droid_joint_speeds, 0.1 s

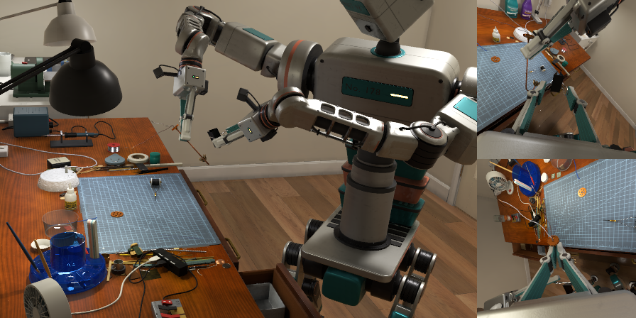R joints -5 109 24 118 -93 62 59, 583 -397 224, 49 26 -83, -51 -69 -52, 2. L joints 93 -10 -71 62 -87 71 -45, 512 -310 221, -30 -79 -53, -94 14 32, 50. Torso joints 189. Camera 1902 394 745, -85 -40 -35, -45 89 8

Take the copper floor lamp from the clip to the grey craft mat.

[-0.27, 0.11, 0.05, -0.08, 0.04, -0.24, 0.79, 1.00, 0.00, 0.00, 0.00, 0.01, 0.00, 0.00, 0.00, 0.69, 0.000]
